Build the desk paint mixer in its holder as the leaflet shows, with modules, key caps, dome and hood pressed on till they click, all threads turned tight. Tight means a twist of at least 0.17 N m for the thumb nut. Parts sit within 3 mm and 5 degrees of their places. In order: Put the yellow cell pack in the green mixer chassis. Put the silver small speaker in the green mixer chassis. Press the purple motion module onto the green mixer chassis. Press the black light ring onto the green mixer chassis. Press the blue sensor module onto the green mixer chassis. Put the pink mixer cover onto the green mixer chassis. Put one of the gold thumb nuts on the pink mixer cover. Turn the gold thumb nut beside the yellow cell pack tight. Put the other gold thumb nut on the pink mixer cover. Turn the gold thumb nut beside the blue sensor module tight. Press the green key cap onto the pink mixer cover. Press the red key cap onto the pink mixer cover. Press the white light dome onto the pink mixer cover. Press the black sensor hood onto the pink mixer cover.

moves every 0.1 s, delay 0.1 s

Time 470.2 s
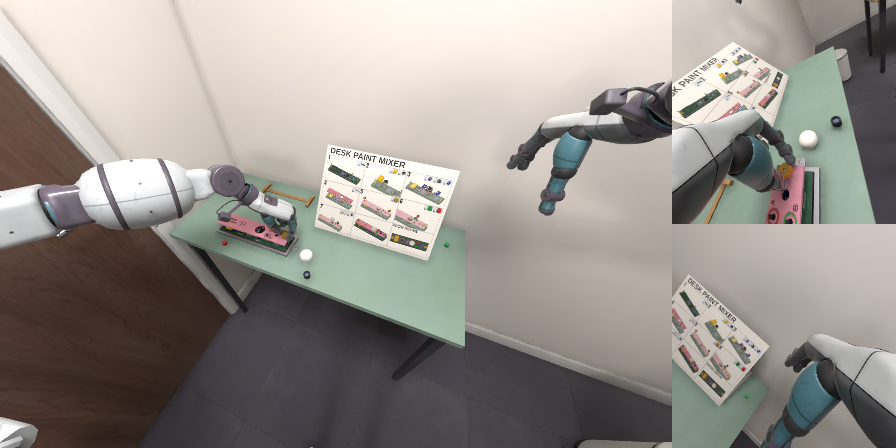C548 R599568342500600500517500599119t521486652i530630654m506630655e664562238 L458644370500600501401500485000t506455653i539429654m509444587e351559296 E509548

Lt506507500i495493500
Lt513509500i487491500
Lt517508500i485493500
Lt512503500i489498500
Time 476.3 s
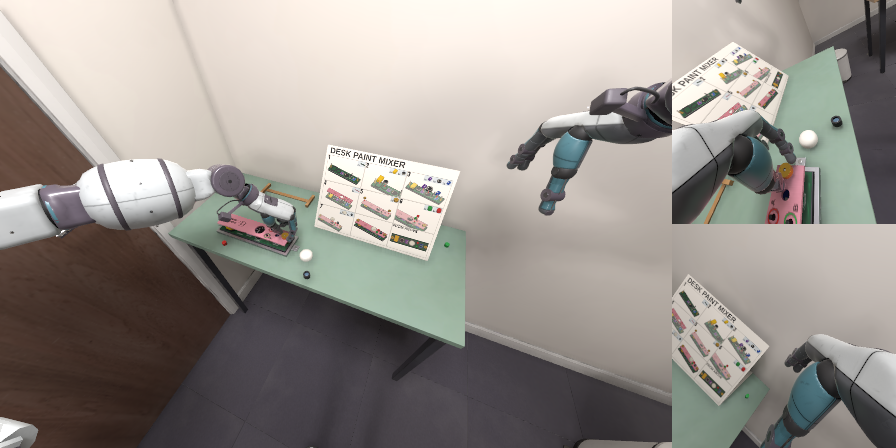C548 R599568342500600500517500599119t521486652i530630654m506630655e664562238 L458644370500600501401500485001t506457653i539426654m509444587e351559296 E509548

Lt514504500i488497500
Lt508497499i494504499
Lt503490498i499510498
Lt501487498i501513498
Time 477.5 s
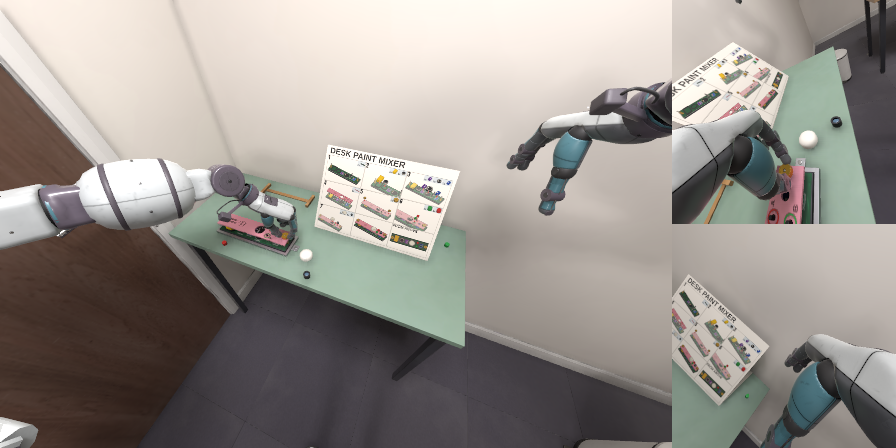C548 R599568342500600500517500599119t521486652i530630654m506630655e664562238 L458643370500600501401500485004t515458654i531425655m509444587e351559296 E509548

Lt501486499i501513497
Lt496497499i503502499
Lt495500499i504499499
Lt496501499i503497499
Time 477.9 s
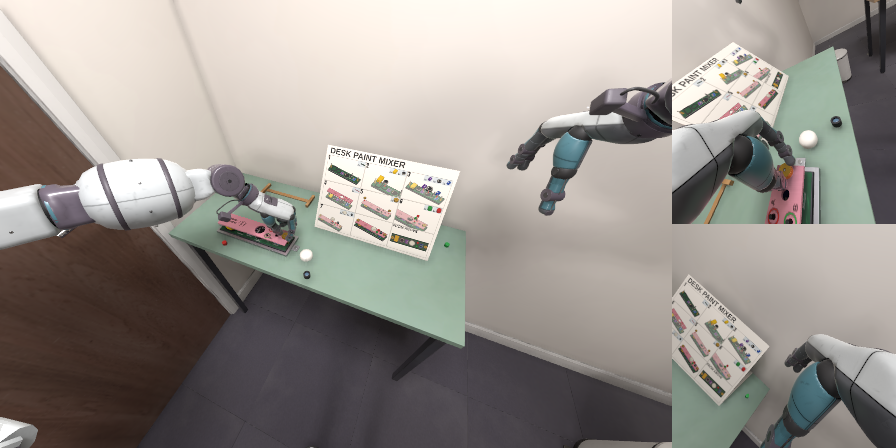C548 R599568342500600500517500599119t521486652i530630654m506630655e664562238 L458643370500600501401500485000t508455654i537430655m509444587e351559296 E509548

Lt501505500i499494500
Lt509509500i492492500
Lt516509500i486492500
Lt516507500i486494500
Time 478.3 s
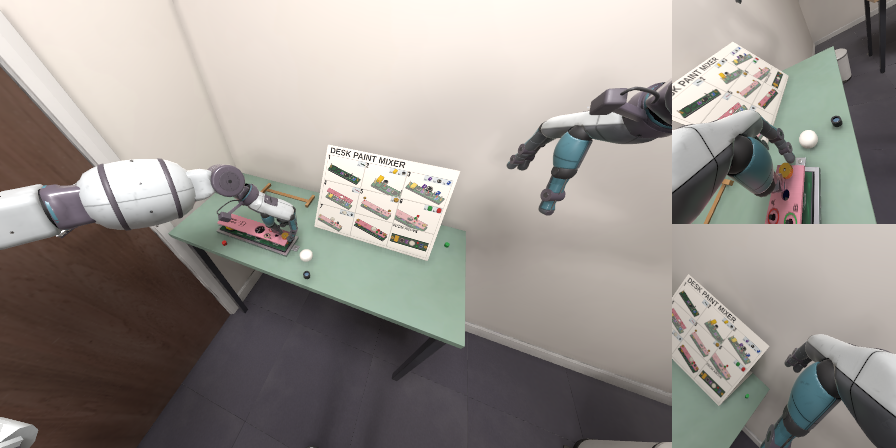C548 R599568342500600500517500599119t521486652i530630654m506630655e664562238 L458644370500600501401500485004t508458653i537424654m509444587e351559296 E509548

Lt510500500i491501500
Lt505493499i498508499
Lt502488498i501513498
Lt499489498i502512498
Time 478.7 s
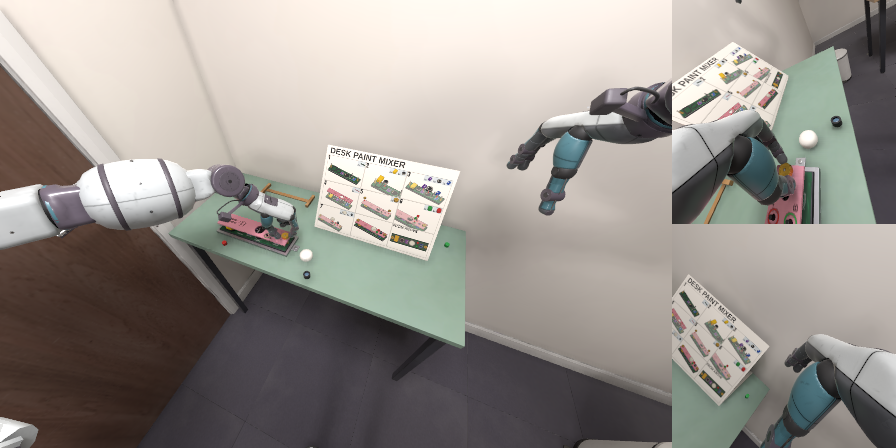C548 R599568342500600500517500599119t521486652i530630654m506630655e664562238 L458644370500600501401500485009t523462653i523421654m509444587e351559296 E509548

Lt498490498
Lt497490498i503511497
Lt496489498i504512497
Lt495488497i505512496
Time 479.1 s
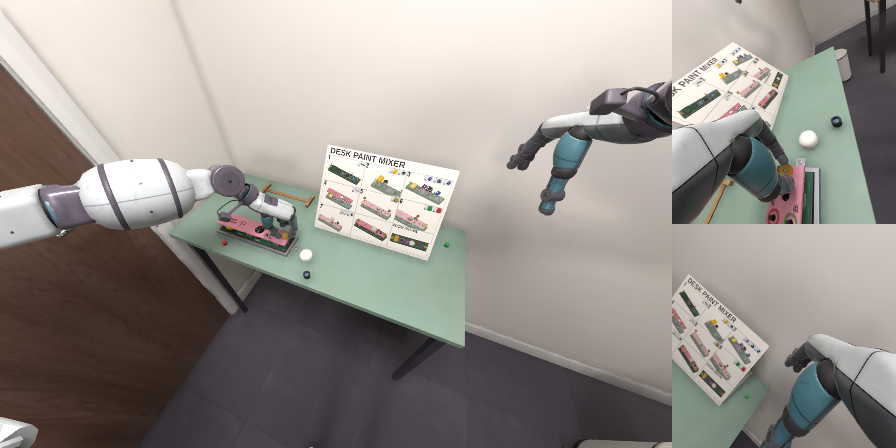C548 R599568342500600500517500599119t521486652i530630654m506630655e664562238 L458644370500600501401500485007t521460653i525422655m509444587e351559296 E509548

Lt495487497i506513496
Lt496485498i505514497
Lt498485498i504514497
Lt499485498i501513497
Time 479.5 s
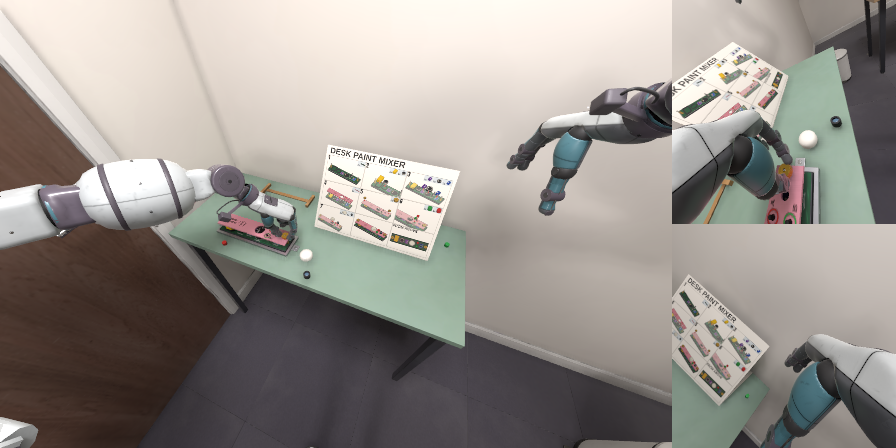C548 R599568342500600500517500599119t521486652i530630654m506630655e664562238 L458644370500600501401500485002t513457654i534426655m509444587e351559296 E509548

Lt496496499i503503499
Lt495499500i504500500
Lt495501500i504498500
Lt499503500i501496500
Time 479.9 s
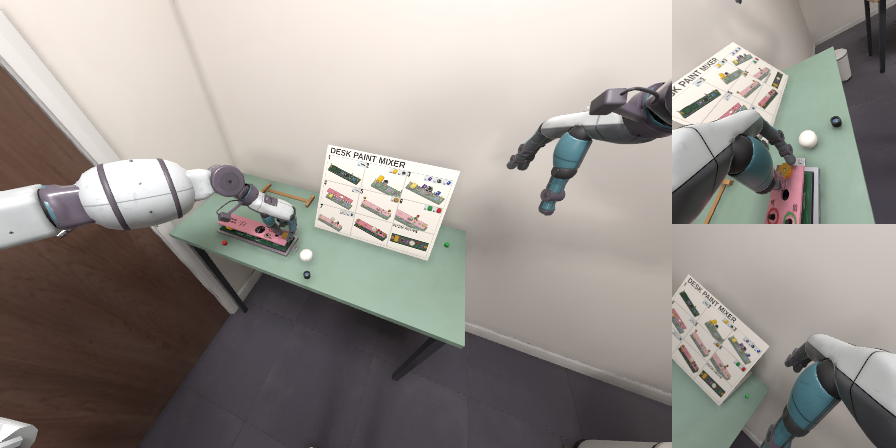C548 R599568342500600500517500599119t521486652i530630654m506630655e664562238 L458643370500600501401500485000t507455653i538429654m509444587e351559296 E509548

Lt506507500i494493500
Lt513509500i487491500
Lt516508500i484493500
Lt512503499i489498499
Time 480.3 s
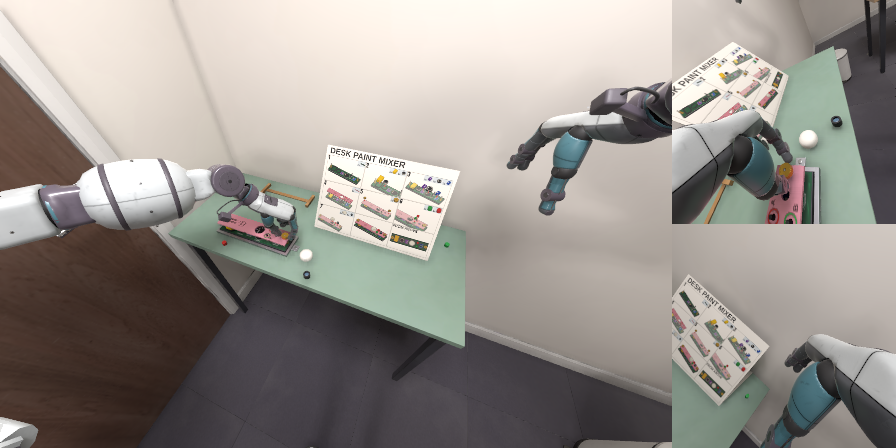C548 R599568342500600500517500599119t521486652i530630654m506630655e664562238 L458644370500600501401500485009t514462654i531421655m509444587e351559296 E509548

Lt507495499i496505499
Lt503489498i501511498
Lt502488498i502513498
Lt498490498
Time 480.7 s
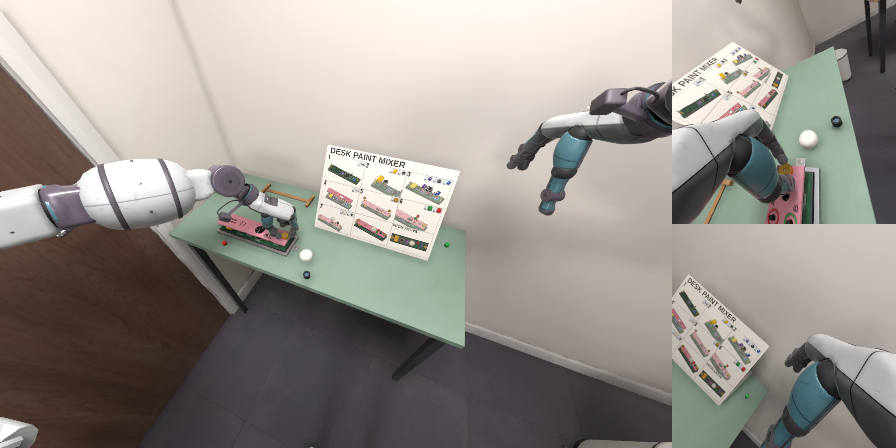C548 R599568342500600500517500599119t521486652i530630654m506630655e664562238 L458644370500600501401500485007t523460653i524421654m509444587e351559296 E509548

Lt497490498i502512497
Lt496490498i503512497
Lt496489498i505512497
Lt496488498i506513497
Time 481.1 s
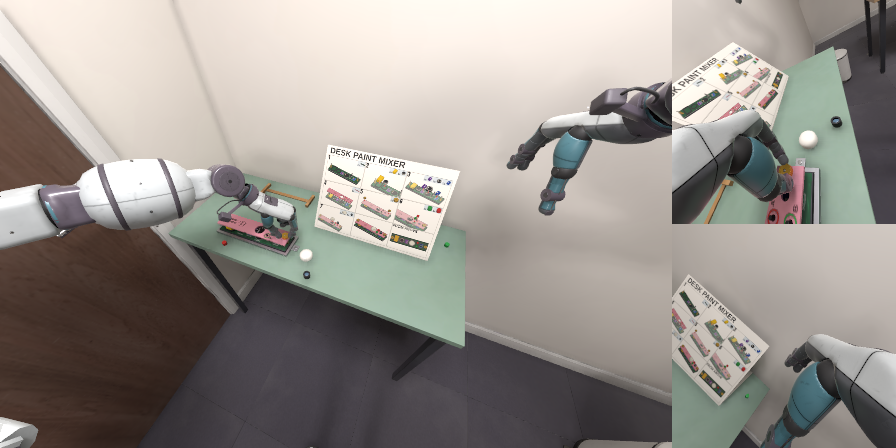C548 R599568342500600500517500599119t521486652i530630654m506630655e664562238 L458644370500600501401500485006t519460654i525422655m509444587e351559296 E509548

Lt496487498i505514497
Lt497486498i504514497
Lt499486498i502514496
Lt501486498
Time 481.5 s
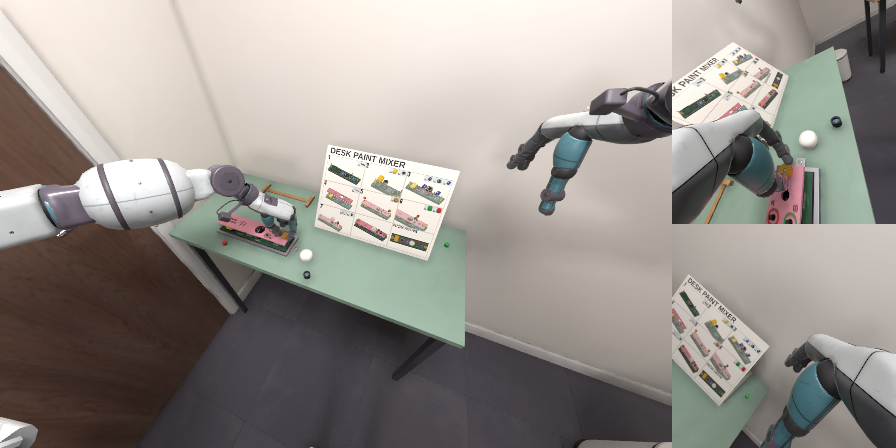C548 R599568342500600500517500599119t521486652i530630654m506630655e664562238 L458643370500600501401500485001t512457654i533426655m509444587e351559296 E509548

Lt496498499i503501499
Lt495500500i505499500
Lt497502500i503497500
Lt503506500i498494500
